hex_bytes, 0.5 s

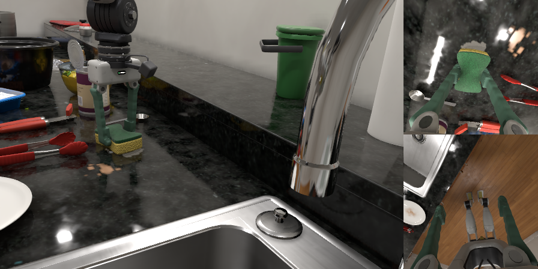R -310 28 -7, 0 100 0, -24 0 -97, 124. L -168 280 720, 1 100 0, -70 0 -72, 44. Camera 1213, 2 35 94, 100 -6 0

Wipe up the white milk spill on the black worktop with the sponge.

7FE7FA8008008007FD000AB088E8068008007FDAA5
